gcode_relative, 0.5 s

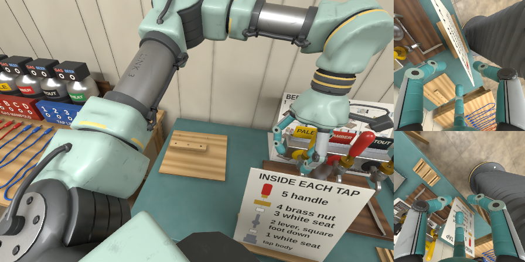R 396 -260 370, 0 0 -100, -79 62 0, 35, tips 0 -25 147, 22 13 147, -22 13 146. L 433 90 355, -16 -9 -98, -79 -59 18, 60, tips 0 38 146, 33 -19 147, -32 -19 146. Base. Head 45 42. Camera 85 58 670, 52 53 -67, 71 -71 0

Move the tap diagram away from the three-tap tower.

T1 G91 G1 X-0.3 Y-0.4 Z0.0
T2 G91 G1 X3.7 Y-17.9 Z-3.5 A-0.8 B0.3 C-2.1 S59.8
